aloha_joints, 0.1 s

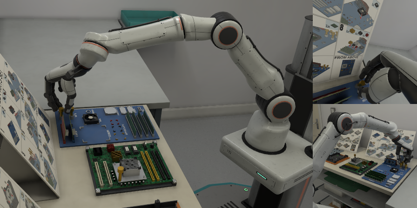R joints 30 38 69 -44 55 35, 694 -432 58, -4 1 -100, 42 -91 -2, 22, tips 21 45 177, 34 88 178, 9 88 178, -14 56 88, -31 55 81. Torso joints 357. Base. Camera 1209 690 791, -56 -66 -49, -80 60 11
[0.516, 0.656, 1.205, -0.764, 0.965, 0.612, 0.16, 0.021, 0.045, 0.177, 0.034, 0.088, 0.178, 0.009, 0.088, 0.178, -0.014, 0.056, 0.088, -0.031, 0.055, 0.081, 0.357, 0.000, 0.000, 0.000]

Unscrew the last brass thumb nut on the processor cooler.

[0.516, 0.656, 1.205, -0.765, 0.966, 0.612, 0.16, 0.021, 0.045, 0.177, 0.034, 0.088, 0.178, 0.009, 0.088, 0.178, -0.013, 0.056, 0.091, -0.030, 0.055, 0.084, 0.356, 0.000, 0.000, 0.000]
